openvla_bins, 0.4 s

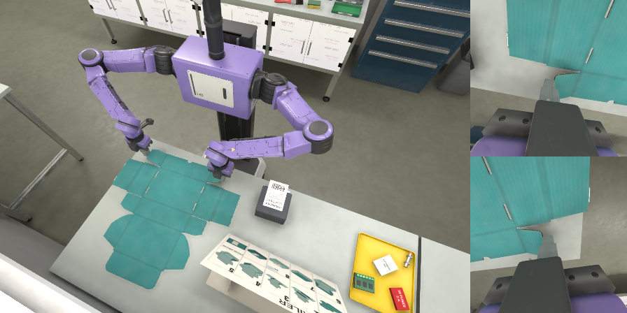R -406 -18 1081, 1 51 86, -94 -29 19, 0. L -52 90 1006, 4 51 86, -94 -28 21, 0. Base. Camera 958, -2 -51 -86

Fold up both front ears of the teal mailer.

151 126 108 128 128 128 0 105 111 118 128 128 128 0 128 128 128
